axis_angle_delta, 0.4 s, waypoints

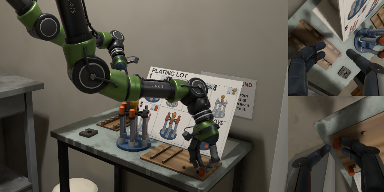R 414 -497 887, 0 1 -100, 31 95 1, 22, tips 0 -20 145, 12 19 147, -12 19 147. L 610 -18 1009, 3 -34 -94, -75 -63 20, 44, tips 0 31 145, 12 -30 147, -12 -30 147. Camera -467 -916 1389, 77 58 -28, 61 -80 3

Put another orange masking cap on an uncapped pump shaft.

right position: 0.0 0.0 -1.3; rotation: -0.33 -0.89 0.31 0.1; gripper: 0.5; thumb: 0.0 1.0 -0.2; index: 0.0 -0.9 -0.2; middle: 0.0 -0.9 -0.2
left position: 0.0 0.0 0.0; rotation: 0.45 0.03 -0.89 0.1; thumb: 0.0 0.0 0.0; index: 0.0 0.0 0.0; middle: 0.0 0.0 0.0
